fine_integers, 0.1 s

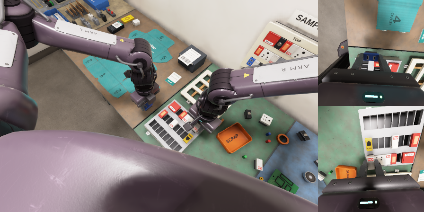R 370 -69 110, 0 0 -100, 50 87 0, 21. L 404 166 109, 0 0 -100, 87 -50 0, 44. Base. Camera 117 20 712, 44 14 -89, 30 -95 0
37018,-6942,11023,8115,30340,28,2102,40427,16605,10919,27145,15737,39,4362,0,0,0

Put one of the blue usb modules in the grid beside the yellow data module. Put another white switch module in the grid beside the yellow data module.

37007,-6881,11028,8112,30343,23,0,40428,16652,10921,27139,15727,32,3370,1,47,4
